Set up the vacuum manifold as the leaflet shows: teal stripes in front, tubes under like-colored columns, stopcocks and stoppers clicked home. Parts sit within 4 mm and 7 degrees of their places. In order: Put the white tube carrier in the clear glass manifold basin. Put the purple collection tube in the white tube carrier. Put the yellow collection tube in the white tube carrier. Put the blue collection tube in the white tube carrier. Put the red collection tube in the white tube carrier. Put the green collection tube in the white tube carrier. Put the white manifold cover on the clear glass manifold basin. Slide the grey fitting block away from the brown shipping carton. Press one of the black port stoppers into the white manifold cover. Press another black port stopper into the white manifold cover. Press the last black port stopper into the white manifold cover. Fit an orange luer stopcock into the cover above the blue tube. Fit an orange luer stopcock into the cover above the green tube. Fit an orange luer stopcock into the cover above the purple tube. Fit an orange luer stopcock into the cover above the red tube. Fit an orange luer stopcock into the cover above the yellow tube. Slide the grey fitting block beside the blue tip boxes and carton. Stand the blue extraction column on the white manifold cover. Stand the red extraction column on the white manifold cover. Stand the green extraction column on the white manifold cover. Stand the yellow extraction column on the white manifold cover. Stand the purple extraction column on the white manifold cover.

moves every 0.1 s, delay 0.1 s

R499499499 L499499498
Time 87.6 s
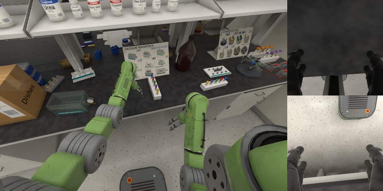C551 R560665321500600500401500486126t518426647i518574647m482574647r482426647e547628250 L478665382500600500599500514126t518574647i518426647m482426647r482574647e463608306 E492551

R499496499 L499496498
R500490499e500491501 L500489499e500489501
R500482499e500483501 L500482499e500481501
R499478498e500479501 L500478499e500477501
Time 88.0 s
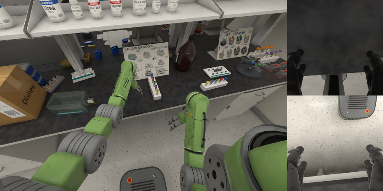C551 R560664321500600500401500486126t518426647i518574647m482574647r482426647e547627250 L478664382500600500599500514126t518574647i518426647m482426647r482574647e463607306 E492551

R499481498e500482501 L499481498e500479500
R499488499e500489501 L499487498e500485501
hold
hold
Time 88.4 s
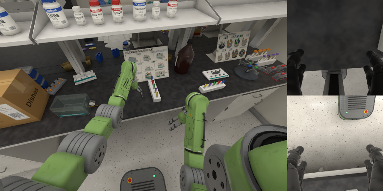C551 R560665321500600500401500486126t518426647i518574647m482574647r482426647e547628250 L478665382500600500599500514126t518574647i518426647m482426647r482574647e463607307 E492551

hold
hold
R500499498 L498499496
Rt500506500i500494500m500494500r500506500 L492502484499499500500
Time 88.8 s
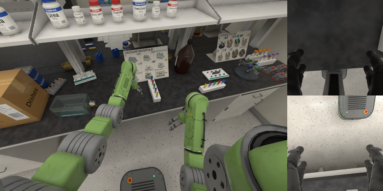C551 R560665321500600500401500486126t518426647i518574647m482574647r482426647e547628249 L478665382500600500599500514126t518574647i518426647m482426647r482574647e463608306 E492551

Rt500512500i500489500m500489500r500511500 L483507471497498499500
Rt500511500i500489500m500489500r500511500 L475513458494493499500
Rt500509499i500490499m500490499r500510499 L469517450491488498500
Rt500506500i500489500m500489500r500511500 L467520446490485498500
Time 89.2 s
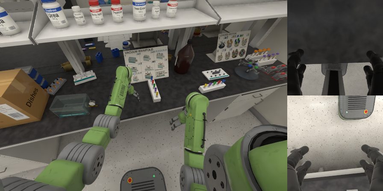C551 R560665321500600500401500486102t518441647i518559647m482559647r482441647e547628250 L468670364503600492597499526126t518574647i518426647m482426647r482574647e457621296 E492551

Rt500505500i500489500m500489500r500511500 L466522446490484497500
Rt500505500i500488500m500488500r500512500 L465524447491484497500
Rt500507500i500489500m500489500r500511500 L465525448491484497500
Rt500508500i500489500m500489500r500511500 L465525448492483497500
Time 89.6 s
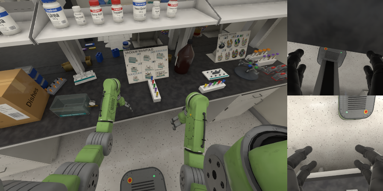C551 R560665321500600500401500486081t518448647i518545647m482545647r482455647e547628250 L454680343511598482588499547126t518574647i518426647m482426647r482574647e449631280 E492551

Rt500508500i500488500m500488500r500512500 L464526448493483497500
Rt500509500i500488500m500488500r500512500 L463527449493484497500
Rt500509500i500488500m500488500r500512500 L463528449494484497500
Rt500509500i500495500m500495500r500505500 L464529450495484497500
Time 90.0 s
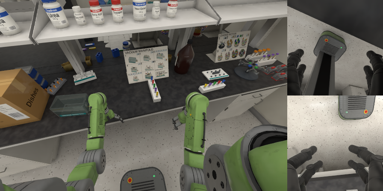C551 R560665322500600500401500486059t518458647i518533647m482533647r482467647e547628250 L441689325519596479577499564126t518574647i518426647m482426647r482574647e444639263 E492551

Rt500511500i500495500m500495500r500505500 L464529450496484497500
Rt500512500i500496500m500496500r500504500 L464529451497484498500
Rt500504499i500491498m500491498r500509498 L464529451497484498500
Rt500513496i500477493m500477493r500523493 L464530452498484499500
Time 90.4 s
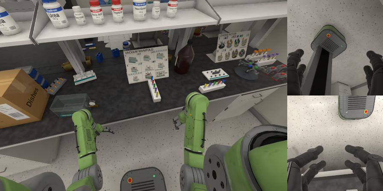C551 R560665322500600500401500486040t518470647i518526647m482526647r482474647e547628250 L426702305528594480559499581126t518574647i518426647m482426647r482574647e443644248 E492551

Rt500502500i500498500m500498500r500502500 L465531452499485499500
Rt500501501i500507502m500507502r500493502 L466531452499485500500
L466531451499485501500
L466532451499486502500
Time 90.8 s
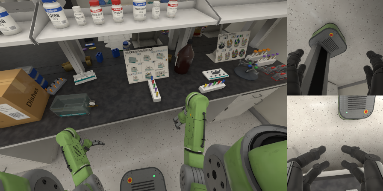C551 R560665322500600500401500486036t518473646i518525647m482525647r482475647e547628251 L410716283534593487537499593126t518574647i518426647m482426647r482574647e445646241 E492551

L468532451500486502500
L469532450500487502500
L471533449500488503500
L474533448500489504500
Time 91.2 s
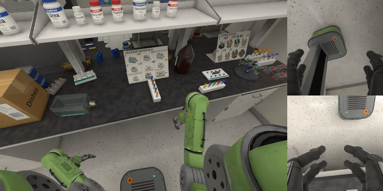C551 R560665322500600500401500486038t518473646i518527647m482527647r482473647e547628251 L399728265535593494521499598126t518574647i518426647m482426647r482574647e444647239 E492551

L478533447499491504500
L481532446499495505500
L485530446500498505500
L491525451499500504500
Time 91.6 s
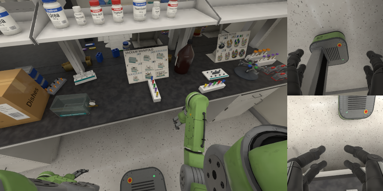C551 R560664322500600500401500486038t518473646i518527647m482527647r482473647e547628251 L390743241531595498511498599126t518574647i518426647m482426647r482574647e440647238 E492551

L496519460499501503500
L498510477
hold
L499500499
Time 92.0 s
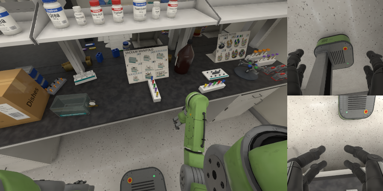C551 R560664322500600500401500486038t518473646i518527647m482527647r482473647e547628251 L390747233529596497512499599126t518574647i518426647m482426647r482574647e437647237 E492551

Le498493500
hold
hold
R492498512502501500500
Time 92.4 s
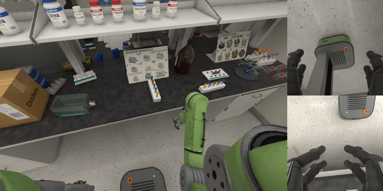C551 R560665322500600500401500486038t518473646i518527647m482527647r482473647e547628251 L389747233529596497512500599126t518574647i518426647m482426647r482574647e437647236 E492551

R482496527503501500500e502498518
R474496540504502501500e501493527 Le498498500
R470497548506503501500e499497533
R467499552507504501500e497504538 Le503503500
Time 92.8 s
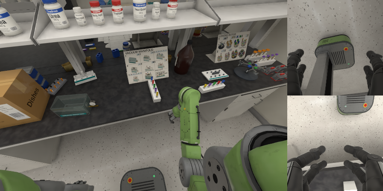C551 R550664337500600505401500489038t518473646i518527647m482527647r482473647e548627262 L389747233529596497512500599126t518574647i518426647m482426647r482574647e437647237 E492551

R468499552507503501500
R473501545506502501500
R479504534505501501500
R488503519503501501500
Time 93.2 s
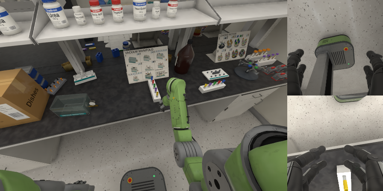C551 R539664356500599512400501492038t518473646i518527647m482527647r482473647e545628276 L390747233529596496512500599126t518574647i518426647m482426647r482574647e437647236 E492551

hold
hold
hold
L501499499
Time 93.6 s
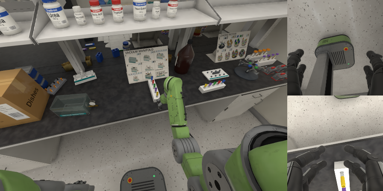C551 R538664358499599513400500493038t518473646i518527647m482527647r482473647e545629277 L390747233529596497512500599126t518574647i518426647m482426647r482574647e437647236 E492551

hold
R502500500
R502500499
hold
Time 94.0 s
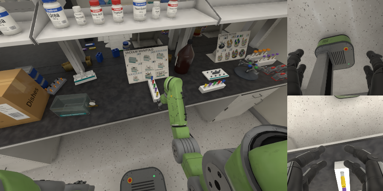C551 R538665358499599513400500493038t518473646i518527647m482527647r482473647e545629277 L390747233529596497512500599126t518574647i518426647m482426647r482574647e437647236 E492551

hold
B502501501
B507504504
B514508509
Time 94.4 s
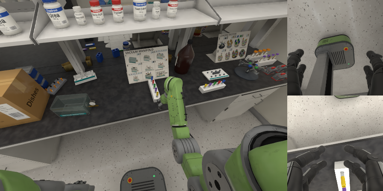C551 R538664358499599513400500493038t518473646i518527647m482527647r482473647e544629278 L389747233529596497512500599126t518574647i518426647m482426647r482574647e437647237 E492551

B522513514
B529518519
B536522523
B543526527
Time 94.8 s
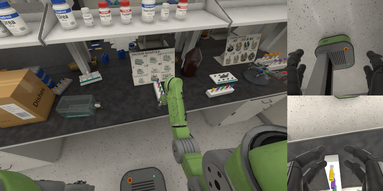C551 R538664358499599513400500493038t518473646i518527647m482527647r482473647e544629278 L389747233529596497512500599126t518574647i518426647m482426647r482574647e436647237 E492551

B548529531
B552532534
B556535536
B559537538
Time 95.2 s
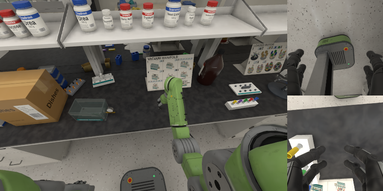C551 R538665358499599513400500493038t518473646i518527647m482527647r482473647e544629278 L389747233529596497512500599126t518574647i518426647m482426647r482574647e437647237 E492551

B560538539
B561538540
B561538540
B560537539
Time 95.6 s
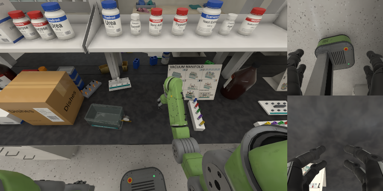C551 R538665358499599513400500493038t518473646i518527647m482527647r482473647e545629277 L390747233529596497512500599126t518574647i518426647m482426647r482574647e437647236 E492551

B558536537
B555534536
B551532534
B547529530
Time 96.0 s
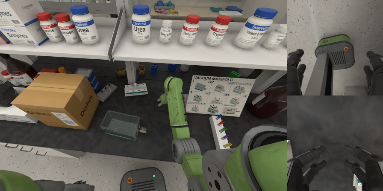C551 R538665357499599513400500493038t518473646i518527647m482527647r482473647e548629273 L390747232529596496512500599126t518574647i518426647m482426647r482574647e440647234 E492551

B541525526
B535521522
B528517518
B521512513
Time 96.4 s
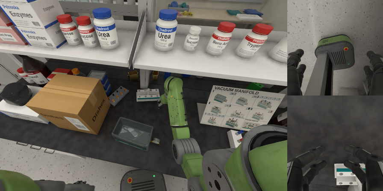C551 R539665357499599513400500493038t518473646i518527647m482527647r482473647e546629276 L390747232529596496512500599126t518574647i518426647m482426647r482574647e439647235 E492551

B513507509
B506503504
hold
hold
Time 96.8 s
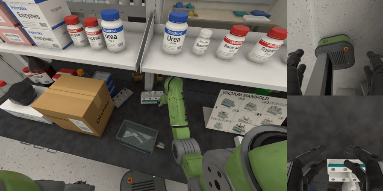C551 R538664357499599513400500493038t518473646i518527647m482527647r482473647e545629276 L390747232529596497512500599126t518574647i518426647m482426647r482574647e438647235 E492551

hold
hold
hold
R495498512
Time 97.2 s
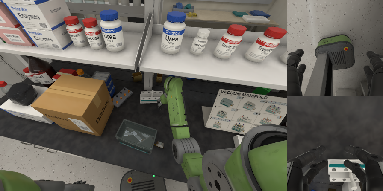C551 R538665358499599513400500493038t518473646i518527647m482527647r482473647e545629277 L389747233529596497512500599126t518574647i518426647m482426647r482574647e437647236 E492551

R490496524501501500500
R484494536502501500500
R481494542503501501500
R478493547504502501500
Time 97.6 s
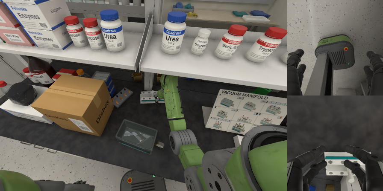C551 R531663374499599515400500495038t518473646i518527647m482527647r482473647e542625290 L390747233529596497512500599126t518574647i518426647m482426647r482574647e437647236 E492551

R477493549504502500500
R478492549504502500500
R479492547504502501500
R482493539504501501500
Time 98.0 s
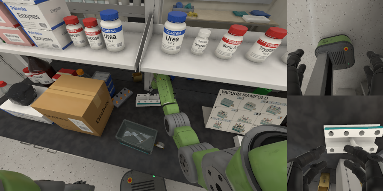C551 R523660392500598518400500497038t518473646i518527647m482527647r482473647e537616306 L390747232529596497512500599126t518574647i518426647m482426647r482574647e438647236 E492551

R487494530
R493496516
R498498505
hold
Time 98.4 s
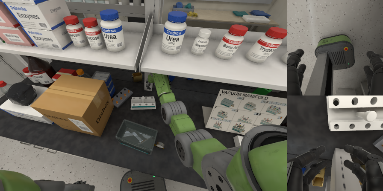C551 R519659400500598520400500498038t518473646i518527647m482527647r482473647e535611313 L390747232529596497512500599126t518574647i518426647m482426647r482574647e438647236 E492551

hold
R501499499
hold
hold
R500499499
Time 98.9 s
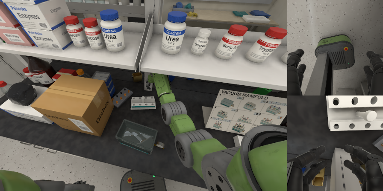C551 R519659400500598520400500497038t518473646i518527647m482527647r482473647e535611313 L390747232529596497512500599126t518574647i518426647m482426647r482574647e438647236 E492551

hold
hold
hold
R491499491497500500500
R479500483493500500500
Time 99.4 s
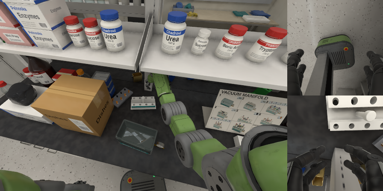C551 R519659400500598520400500498038t518473646i518527647m482527647r482473647e534611313 L390747232529596497512500599126t518574647i518426647m482426647r482574647e437647236 E492551

R469500476490500500500
R464500473488500500500
R466500475489500499500
R473500479492500500500
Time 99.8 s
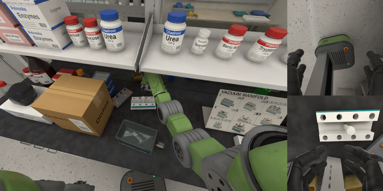C551 R505659390500600506400500497038t518473646i518527647m482527647r482473647e527607313 L390747232529596497512500599126t518574647i518426647m482426647r482574647e438647236 E492551

R485500487
hold
R502499499499500500500
hold
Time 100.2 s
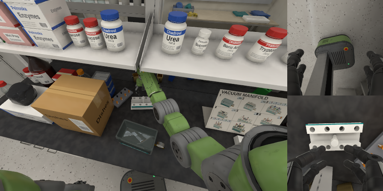C551 R499660386500600501400500497038t518473646i518527647m482527647r482473647e525607313 L390747232529596497512500599126t518574647i518426647m482426647r482574647e438647236 E492551

hold
R501512499
R500523499
R501527499
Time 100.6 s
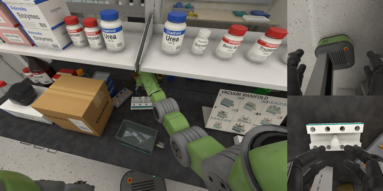C551 R499665386500600500400500497038t518473646i518527647m482527647r482473647e525608313 L390747232529596497512500599126t518574647i518426647m482426647r482574647e438647236 E492551

R501521499t500502500i500497500m500497500r500503500
R502514499t500505500i500495500m500495500r500505500
R501508499501500501500i500495500m500495500r500505500
R501503499t500505500i500495500m500495500r500505500
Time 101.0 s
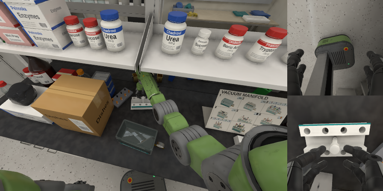C551 R499671386500600500400500497031t518476646i518523647m482523647r482476647e525610313 L390747232529596497512500599126t518574647i518426647m482426647r482574647e438647236 E492551

Rt500505500i500495500m500495500r500505500
Rt500505500i500495500m500495500r500505500
Rt500505500i500495500m500495500r500505500
Rt500499500i500495500m500495500r500505500
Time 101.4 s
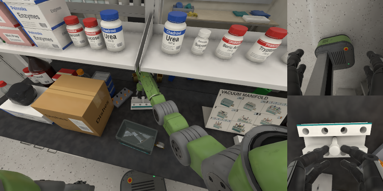C551 R499672386500600500400500497020t518482647i518518647m482518647r482482647e525611313 L390747232529596497512500599126t518574647i518426647m482426647r482574647e438647236 E492551

Rt500499500i500499500m500495500r500505500
Rm500495500r500505500
Rm500495500r500505500
Rm500495500r500505500
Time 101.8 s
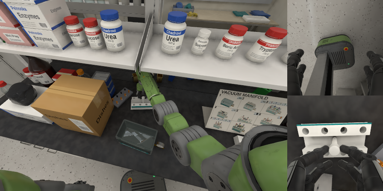C551 R499672386500600500400500497020t518481647i518517647m482512647r482488647e525611313 L390747232529596497512500599126t518574647i518426647m482426647r482574647e438647236 E492551

Rm500495500r500505500
Rm500495500r500505500
Rt500507497i500490496m500492496r500508496
Rt500519492i500473487m500476485r500524485
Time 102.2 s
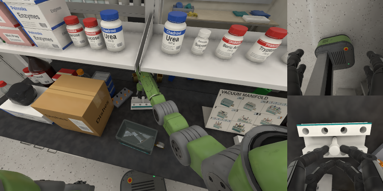C551 R499672386500600500400500497020t518481647i518517647m482507647r482493647e525611313 L390747232529596497512500599126t518574647i518426647m482426647r482574647e438647236 E492551

Rt500529485i500459475m500463472r500537472
R502496499t500531483i500457471m500461469r500539469
R502492499t500531482
R501484499i500457471
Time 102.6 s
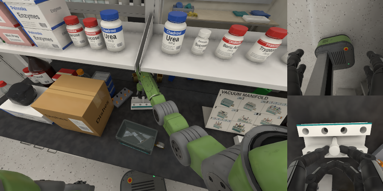C551 R499670386500600500400500497015t518484646i518515646m482505645r482495645e525611312 L390747232529596497512500599126t518574647i518426647m482426647r482574647e438647236 E492551

R501479499
R501482499t500530483
hold
hold
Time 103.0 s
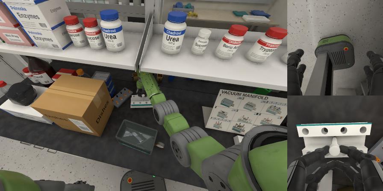C551 R499665386500600501400500498015t518484646i518515646m482505645r482495645e525609313 L390747232529596497512500599126t518574647i518426647m482426647r482574647e438647236 E492551

hold
R514493494
R529487489
R542485484500501500500
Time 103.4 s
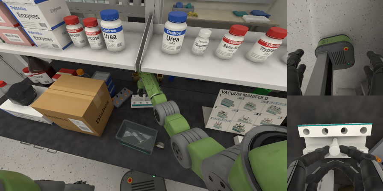C551 R505663384500600501400500497015t518484646i518515646m482505645r482495645e529611310 L390747232529596496512500599126t518574647i518426647m482426647r482574647e438647235 E492551

R547488482
R546493483
R538496487498500499500
R523498493
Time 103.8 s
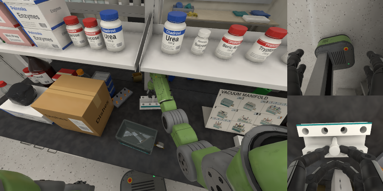C551 R522660378499600501400499498015t518484646i518515646m482505645r482495645e536615304 L389747233529596497512500599126t518574647i518426647m482426647r482574647e437647236 E492551

hold
hold
hold
hold
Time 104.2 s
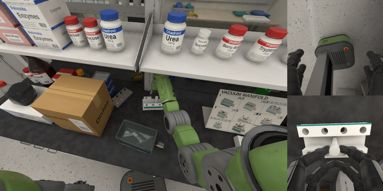C551 R524661377500600500400500498015t518484646i518515646m482505645r482495645e538615303 L390747232529596496512500599126t518574647i518426647m482426647r482574647e438647236 E492551

hold
R502498497
hold
hold
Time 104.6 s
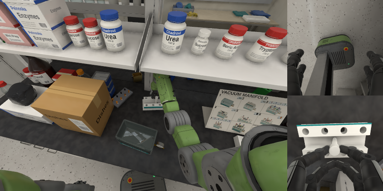C551 R524660377500600500400500498015t518484646i518515646m482505645r482495645e537615303 L390747232529596497512500599126t518574647i518426647m482426647r482574647e437647236 E492551

hold
B499500499
B493500493
B480501482
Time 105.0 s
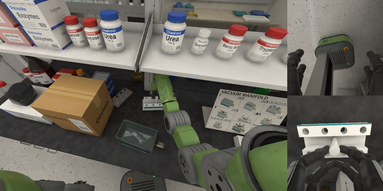C551 R524661376500600499400500498015t518484646i518515646m482505645r482495645e537615303 L390747231529596496512500599126t518574647i518426647m482426647r482574647e438647235 E492551

B466502468
B453503456
B444504447
B438505442
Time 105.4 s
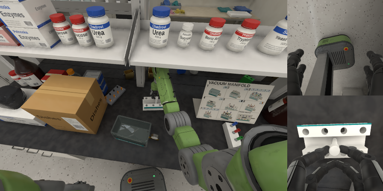C551 R524661375500600500400500498015t518484646i518515646m482505645r482495645e538616300 L390747231529596496512500599126t518574647i518426647m482426647r482574647e438647234 E492551

B436505441
B438505442
B445504447
B454504455
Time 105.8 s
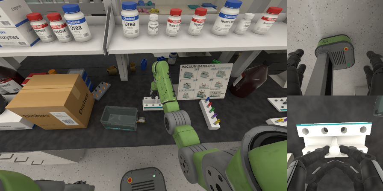C551 R524660378500600500400500498015t518484646i518515646m482505645r482495645e537615305 L389747234529596497512500599126t518574647i518426647m482426647r482574647e437647238 E492551

B466502467
B479501480
hold
R500501504
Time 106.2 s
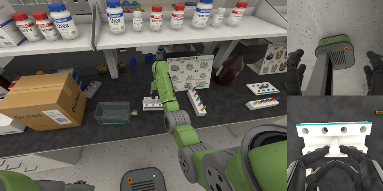C551 R524660378500600500400500498015t518484646i518515646m482505645r482495645e537616306 L389747234529596497512499599126t518574647i518426647m482426647r482574647e437647238 E492551

hold
hold
hold
hold
